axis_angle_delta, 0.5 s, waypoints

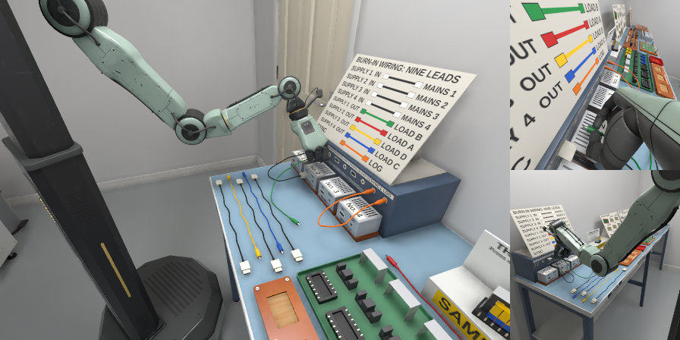R 517 -503 113, 38 0 -93, -54 -81 -22, 0, tips 22 43 129, 25 66 131, 8 55 75, -14 53 66. Base. Camera -209 -826 547, 64 55 -53, 63 -77 -4

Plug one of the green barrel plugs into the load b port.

position: 0.8 -0.6 -0.2; rotation: 0.27 0.89 -0.37 3.8; gripper: 0.0; thumb: 0.1 1.1 -0.5; index: 0.2 -1.2 -0.7; middle: 0.0 0.0 0.1; ring: 0.0 0.0 0.0
base: 0.0 0.0 0.0
